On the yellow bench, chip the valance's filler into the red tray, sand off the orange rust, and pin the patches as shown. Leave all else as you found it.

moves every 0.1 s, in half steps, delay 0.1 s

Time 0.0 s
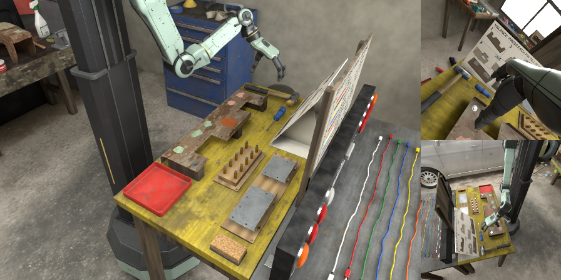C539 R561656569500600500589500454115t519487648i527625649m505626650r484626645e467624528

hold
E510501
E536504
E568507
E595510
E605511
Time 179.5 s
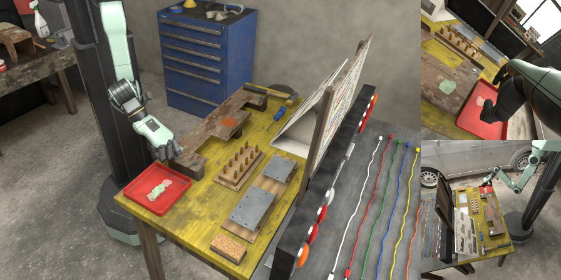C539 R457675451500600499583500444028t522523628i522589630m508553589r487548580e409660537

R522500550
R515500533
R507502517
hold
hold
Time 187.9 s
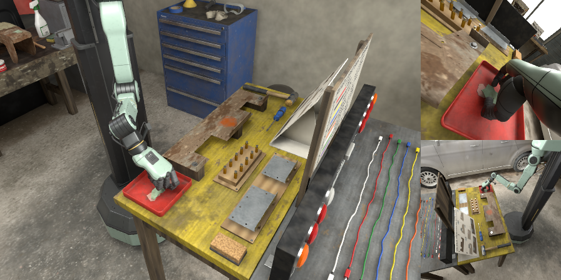C539 R453701438500600500583500444020t523529629i523582630m508554576r487551567e409659534

Rt500498500i500503501m500500502r500500502
Rt499496500i499506501m500499507r500499506
Ri499505500m500499508r500499508
Rt500498500m500499508r500499507
Rm500500506r500499506
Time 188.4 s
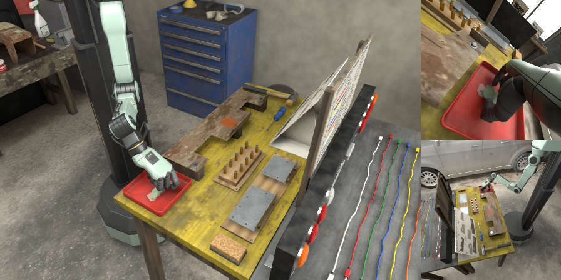C539 R453701438500600500583500444026t522525629i522587631m508552583r487549573e409659534

Rr500499504
Rm500501503
Rr500500501
hold
hold
R500482500
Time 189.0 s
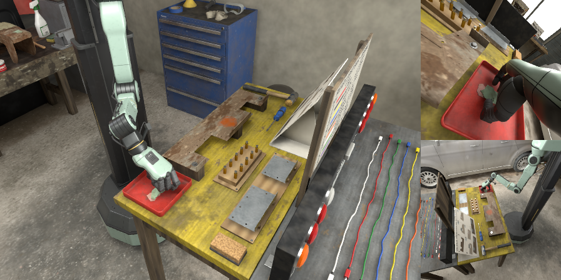C539 R453701438500600500583500444027t522524629i522588631m508553590r487548579e409659534

R500462500
R499442498
R500426500t500499500i500501500
R500422500
R500428500
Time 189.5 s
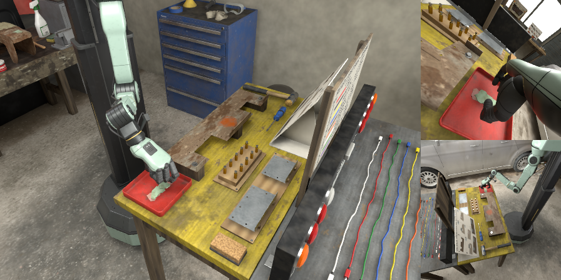C539 R453689438500600500583500444027t522524629i522588631m508553590r487548579e409659531

R500444500
R499462498
R500482500
hold
hold
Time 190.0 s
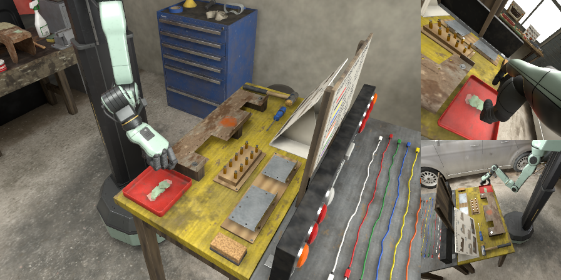C539 R453675438500600500583500444028t522523629i522589631m508553590r487548579e410657526

hold
B504500500
B515500500
B526500501
B530500502
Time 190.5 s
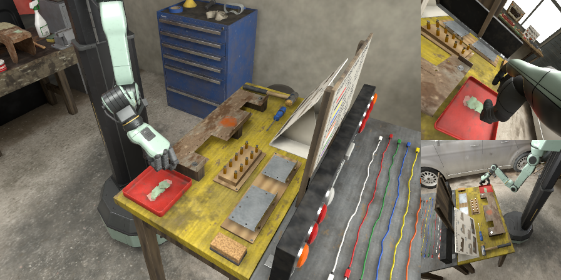C539 R455675436500600500583500444028t522523629i522589631m508553590r487548579e412657524

B524500501
hold
hold
hold
hold
